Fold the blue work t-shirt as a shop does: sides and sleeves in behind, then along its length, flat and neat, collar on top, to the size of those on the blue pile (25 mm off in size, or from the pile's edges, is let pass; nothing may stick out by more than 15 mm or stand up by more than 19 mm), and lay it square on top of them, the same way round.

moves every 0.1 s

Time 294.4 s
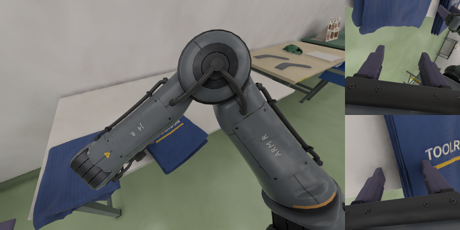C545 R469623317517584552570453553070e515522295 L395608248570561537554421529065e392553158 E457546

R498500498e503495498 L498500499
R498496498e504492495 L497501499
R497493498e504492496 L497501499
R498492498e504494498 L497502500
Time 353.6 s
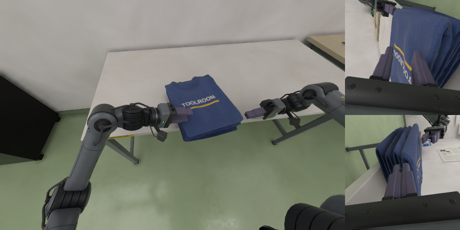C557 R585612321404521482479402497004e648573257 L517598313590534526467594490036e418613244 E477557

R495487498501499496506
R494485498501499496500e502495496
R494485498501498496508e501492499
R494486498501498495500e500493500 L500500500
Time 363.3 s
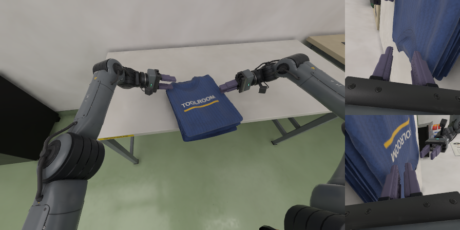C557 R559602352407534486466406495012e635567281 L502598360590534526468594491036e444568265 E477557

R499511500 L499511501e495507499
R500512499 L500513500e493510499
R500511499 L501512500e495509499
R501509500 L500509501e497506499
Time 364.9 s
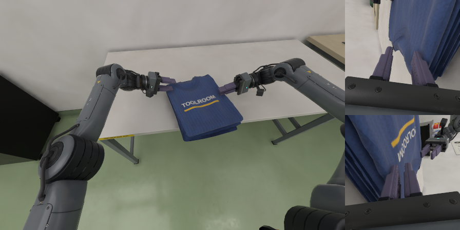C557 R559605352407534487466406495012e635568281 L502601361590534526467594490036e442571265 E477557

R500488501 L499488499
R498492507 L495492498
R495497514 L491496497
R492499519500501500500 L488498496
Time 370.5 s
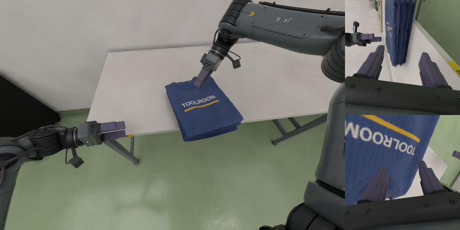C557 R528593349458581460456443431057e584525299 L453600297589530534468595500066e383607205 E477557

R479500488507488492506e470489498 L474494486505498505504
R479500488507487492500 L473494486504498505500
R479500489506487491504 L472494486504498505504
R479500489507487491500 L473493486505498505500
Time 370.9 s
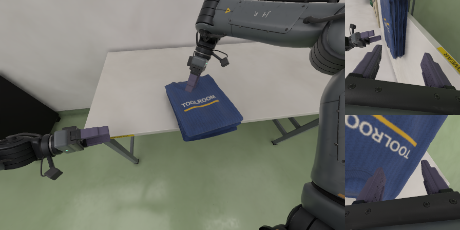C557 R519593344477590462464456418067e571519298 L441597291586534539461592505074e378602195 E477557

R480501489507487492505 L474493486505497505504
R480502488507487492500 L475494487504497505500
R479503488507487491505 L476494488504498505505
R477503488507487491500 L477494489505498505500
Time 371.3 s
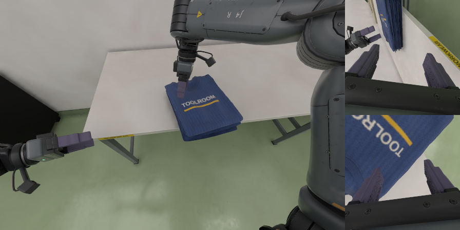C557 R511593339493595469475468409077e557515293 L431594286582537544454589509083e374597185 E477557

R477505488507487492504 L479494490505498505504
R478507487507487492500 L482495490504498504500
R480507488507488491504 L485496492504498504504
R481508489507488492500 L488497494504498505500
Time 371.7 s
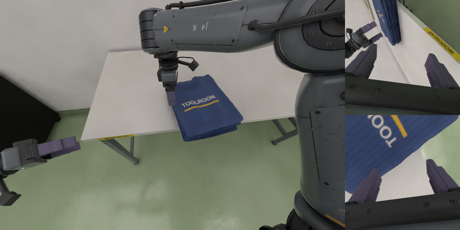C557 R500596333513597481492482402085e543513287 L421592281577540550447584514091e373593176 E477557

R483509490507488492504 L490497495504498505503
R486509492506488492500 L493498497504498504500
R488509493506488492505e476505491 L497499498503498503500
R491509495507488492500 L499500500502499502500
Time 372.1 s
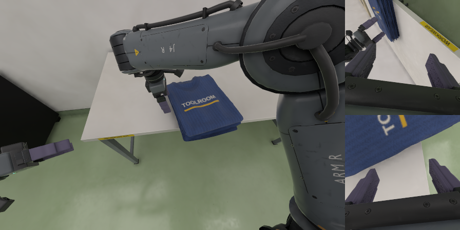C557 R493600329527596494509492401094e531514282 L418591280573542554441579517094e373590171 E477557

R495509497506489493500
R498510499504492495500 L500500500
R500510500503496497500 L500500500
R500512499502497498500
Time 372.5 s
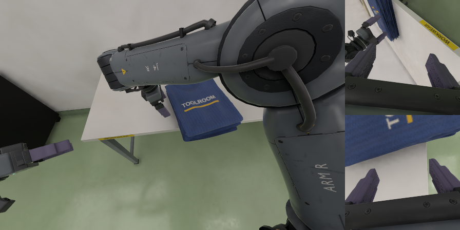C557 R492605329535593505521497402094e526516280 L418591280572542555441579518094e373590171 E477557

R500513499501498499500
R500514500501498499500
R501514500
R501515500501498499500e501510510
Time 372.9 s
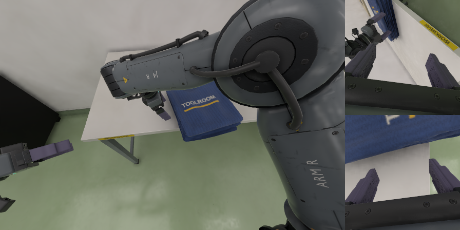C557 R492610328537593507524498403094e526518281 L418592280572542555441579518094e373590171 E477557

R501515500e501511511
R501515500501499499500
R501514500501498499500 L499500500
R501514500
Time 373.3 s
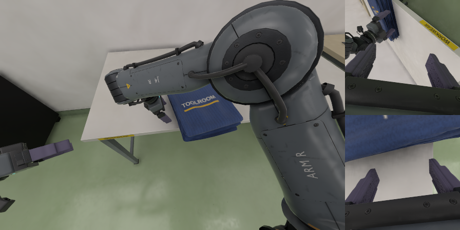C557 R493617328538592510526499404094e526522285 L418591280572542555441579518094e373590171 E477557

R501513500500499499500
R502512500501499499500
R502511500501499499500
R501506500
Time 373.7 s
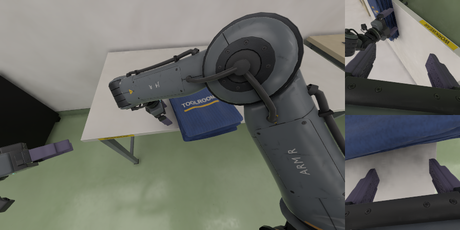C557 R493623328539591511528500404094e525524287 L418591280572542555441579518094e373590171 E477557

R500502500
hold
hold
R503500501
R506500502
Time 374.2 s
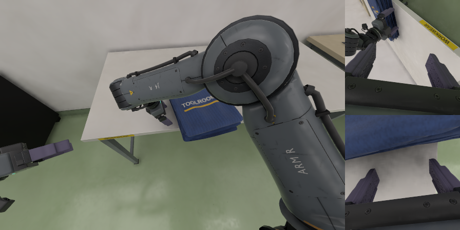C557 R494623329539591511528500404094e525525287 L418591280572542555441579518094e373590171 E477557

R509500502
R510500503
R510500503500500499500
R511500504
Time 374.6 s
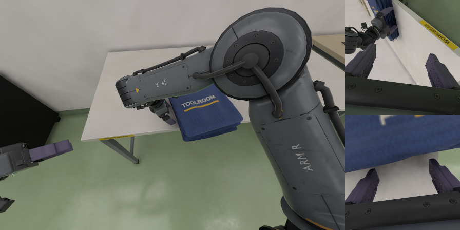C557 R498623330540591511528500404094e528524288 L418591280572542555441579518094e373590171 E477557

R513499504
R515499505501500499500
R516500506
R517501506500500499500 L501500500
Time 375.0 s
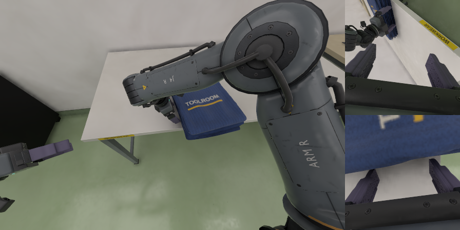C557 R503623331540591512528500404094e532522290 L418591280572542555441579518094e373590171 E477557

R517500506500500499500e513501508
R518500507e514502509
R519500507500500499500
R519500507
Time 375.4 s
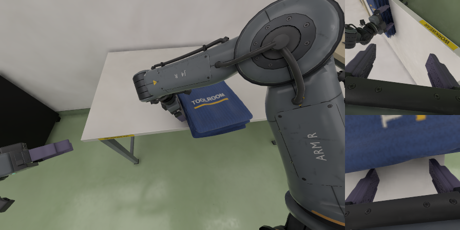C557 R511623335541590512528500404094e538522293 L418591280572542555441579518094e373590171 E477557

R519500507500500499500
R519500507500500498500
R519500507
R520500507501501499500
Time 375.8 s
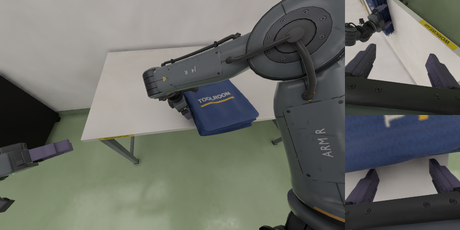C557 R519623338543590512529499404094e543521294 L418591280572542555441579518094e373590171 E477557

R521500507
R520500507500500499500
R519500507500500499500
R519500507501500499500
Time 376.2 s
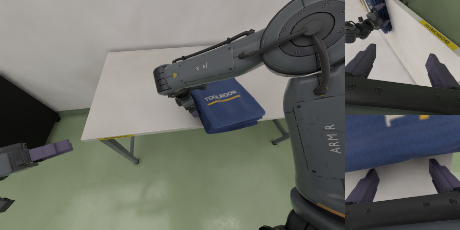C557 R528623341544589513528500404094e549521296 L418591280572542555441579518094e373590171 E477557

R519500507501500498500e513502505
R519500507e514504507
R519500507e514504506
R518500507500500499500e513503504
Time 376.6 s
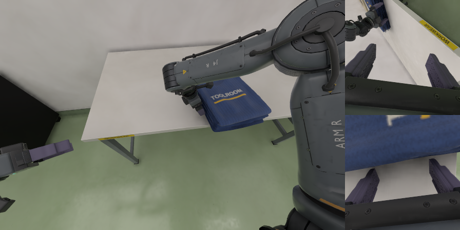C557 R536623344545588513528500404094e555522298 L418592280572542555441579518094e373590171 E477557

R517500506e512503504
R516500506e512503504
R515500506500500499500e511503504
R515500506e510503503
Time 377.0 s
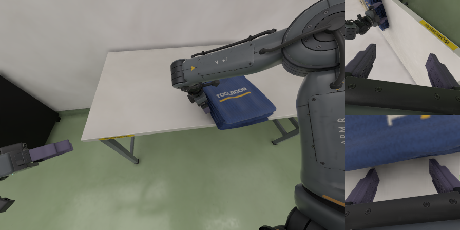C557 R543624346546588513529499404094e561523300 L418592280572542555441579518094e373590171 E477557

R514500505501501499500e510503503
R513500504e510503502
R511500504500500499500e508503502
R511500504e507503502
